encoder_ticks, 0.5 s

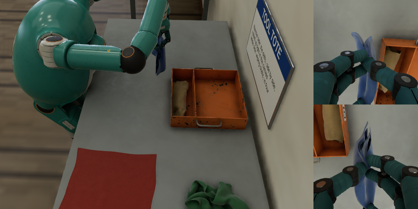R joints 109 49 -57 101 103 -102 -101, 445 -53 243, 0 8 -100, -100 0 0, 0, tips 0 -7 145, 12 9 145, -12 6 147. L joints 112 51 -62 101 -74 98 78, 444 51 243, 0 -9 -100, 100 0 0, 0, tips 0 4 146, 12 -6 147, -12 -4 147. Torso joints 439. Base. Camera 477 -1179 1022, -3 70 -71, 100 4 0
3285,2603,1400,3197,3221,884,900,0,0,-7,145,12,9,145,-12,6,147,3322,2626,1343,3202,1204,3160,2940,0,0,4,146,12,-6,147,-12,-4,147,439,0,0,2048

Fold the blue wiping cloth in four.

3285,2602,1400,3196,3221,884,900,0,0,22,126,12,-11,135,-12,-19,133,3322,2627,1343,3203,1204,3160,2941,1,0,-28,124,12,20,133,-12,20,133,439,16,-72,2049
